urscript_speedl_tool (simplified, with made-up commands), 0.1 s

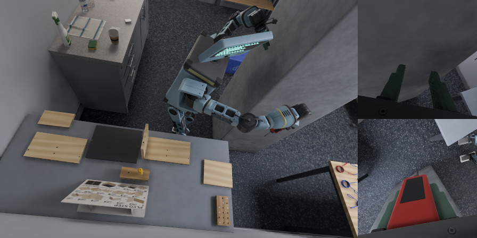R 796 903 489, 0 100 -1, -92 0 39, 42. L 726 692 1012, 66 64 -39, -51 0 -86, 40. Base. Camera 2058, 13 87 48, 99 -15 0

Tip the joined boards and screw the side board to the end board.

right: speedl(in_tool([0.203, 0.024, 0.073, -0.06, -0.04, 0.30]), a=5)
right: rq_move(181)
left: speedl(in_tool([0.000, 0.000, 0.000, 0.00, 0.00, 0.00]), a=5)
left: rq_move(163)
set_base([0.000, 0.000, 0.00])
